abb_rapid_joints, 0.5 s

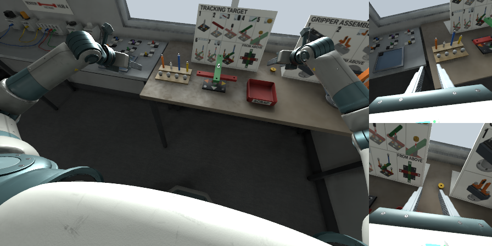R joints 62 37 -52 81 -137 63 29, 879 -299 110, 73 9 -68, 11 -99 -1, 54. L joints 40 66 -33 126 -130 74 42, 637 383 150, 71 -7 -70, -10 -99 0, 42. Torso joints 650. Base. Camera 123 17 561, 53 13 -84, 23 -97 0
T_ROB_R: MoveAbsJ [62.1,36.8,-51.9,80.7,-137.3,62.6,29.2], vmax, fine, tool0;
T_ROB_R: g_MoveTo 54.2;
T_ROB_L: MoveAbsJ [39.9,65.6,-33.0,125.8,-130.5,74.0,42.4], vmax, fine, tool0;
T_ROB_L: g_MoveTo 41.8;
Set_torso [649.8];
Set_base [0.0,0.0,0.0];

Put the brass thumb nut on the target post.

T_ROB_R: MoveAbsJ [61.9,30.6,-52.0,63.4,-145.4,54.0,31.9], vmax, fine, tool0;
T_ROB_L: MoveAbsJ [39.8,65.7,-33.0,125.8,-130.5,73.9,42.4], vmax, fine, tool0;
Set_base [0.1,-0.1,0.0];
